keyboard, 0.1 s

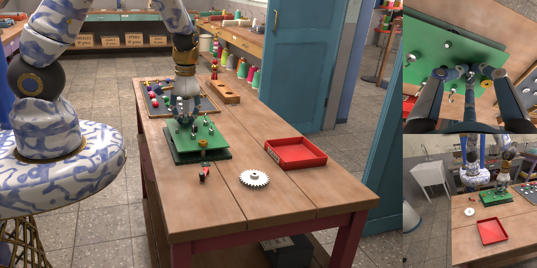R -42 395 905, -1 100 1, -7 -1 100, 10, tips 0 -11 146, 11 6 146, -13 7 146. Base. Camera 1300, 1 44 90, 100 -2 0

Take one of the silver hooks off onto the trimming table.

> r2 z14
